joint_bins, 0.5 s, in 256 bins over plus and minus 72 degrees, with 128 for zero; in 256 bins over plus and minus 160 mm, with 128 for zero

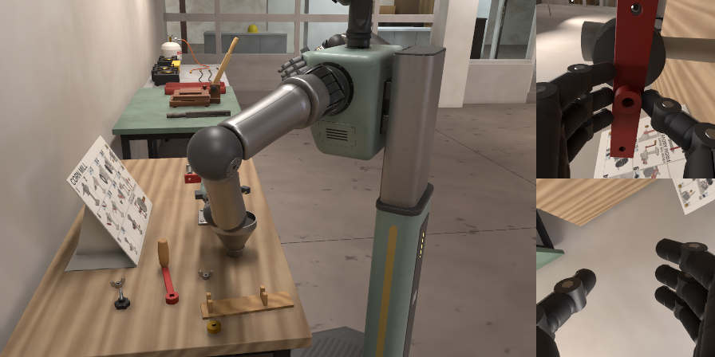R joints 122 111 -93 124 -60 25 17, 461 -403 416, 68 53 -51, -38 85 38, 50, tips 0 -35 145, 23 33 146, 0 33 147, -23 33 147. L joints 54 83 -121 126 43 23 49, 406 187 202, 63 -78 0, 1 0 -100, 20, tips 0 21 145, 23 -17 146, 0 -17 147, -23 -17 146. Torso joints 714. Base. Camera -348 1242 696, 44 -82 -36, -88 -48 1

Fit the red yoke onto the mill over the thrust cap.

128 128 128 128 128 128 128 101 128 128 128 128 128 128 128 128 128 128 128 128 128 127 128 129 129 124 127 10 128 128 128 128 128 128 128 128 128 128 128 128 128 128 128 128
